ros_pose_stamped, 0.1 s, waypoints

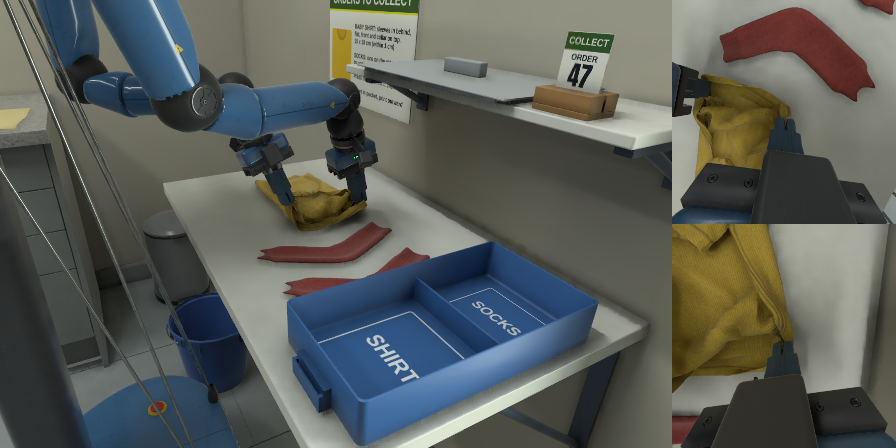R 559 -60 869, 26 7 -96, 97 2 26, 2. L 395 -48 890, 32 -26 -91, -95 -11 -30, 2. Base. Camera 73 -860 1257, 43 79 -44, 88 -47 1
right_pose: {position: {x: 0.5588, y: -0.0601, z: 0.8690}, orientation: {x: 0.690, y: 0.711, z: 0.116, w: 0.069}}
right_gripper: {position: 0.0022}
left_pose: {position: {x: 0.3949, y: -0.0482, z: 0.8900}, orientation: {x: -0.716, y: 0.666, z: -0.211, w: 0.013}}
left_gripper: {position: 0.0021}
base: {forward: 0.0000, left: 0.0000, turn_left: 0.000}

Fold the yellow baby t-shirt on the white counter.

right_pose: {position: {x: 0.5601, y: -0.0677, z: 0.8753}, orientation: {x: 0.688, y: 0.710, z: 0.128, w: 0.078}}
right_gripper: {position: 0.0000}
left_pose: {position: {x: 0.3907, y: -0.0464, z: 0.8908}, orientation: {x: -0.719, y: 0.663, z: -0.208, w: 0.014}}
left_gripper: {position: 0.0004}
base: {forward: 0.0003, left: 0.0000, turn_left: 0.000}
